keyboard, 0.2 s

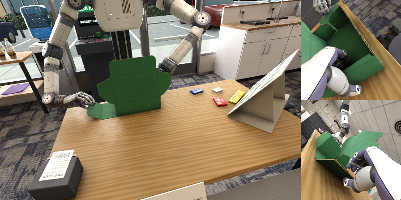R -372 482 757, 76 62 -19, 65 -75 15, 23, tips 15 28 124, 21 66 125, 4 65 125, -13 66 122, -27 68 109. L -20 509 836, 4 100 0, 97 -3 23, 59, tips 15 -9 125, 21 -82 126, 4 -85 125, -12 -84 122, -28 -87 109. Base. Camera 528, -4 53 85, 100 7 0

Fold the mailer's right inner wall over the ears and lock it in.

R> f1 x4 thumb 0 3 0 index 0 -4 0 middle -1 -3 0 L> z5 index 0 -1 -1 middle 0 1 1
